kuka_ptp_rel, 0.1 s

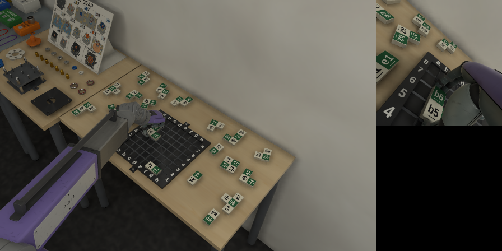R joints -12 74 178 -22 -41 36, 783 124 821, 1 -1 -100, 98 -20 1, 58, tips 15 10 123, 24 82 123, 6 83 123, -8 28 64, -17 31 55. Torso joints 702. Base. Camera 17 -455 1907, 59 32 -74, 50 -87 2

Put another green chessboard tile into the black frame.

PTP_REL {A1 0.00, A2 0.08, A3 -0.8, A4 0.03, A5 -0.08, A6 -0.04}
GRIP(61.3)
SET_thumb({thumb_x -0.1, thumb_y -2.4, thumb_z 0.0})
SET_index({index_x 0.2, index_y 2.2, index_z 0.0})
SET_middle({middle_x 0.2, middle_y 2.2, middle_z 0.0})
